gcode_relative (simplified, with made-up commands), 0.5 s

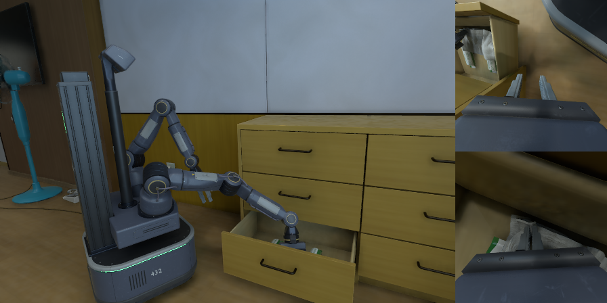R 504 -563 127, -24 -37 -90, -81 58 -2, 4. L 352 -85 342, 16 -30 -94, -41 85 -34, 36. Camera -258 -1247 921, 53 81 -24, 83 -56 -5

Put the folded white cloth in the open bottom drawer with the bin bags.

T1 G91 G1 X-2.2 Y10.9 Z28.9 A3.6 B-2.2 C0.1 S0.0
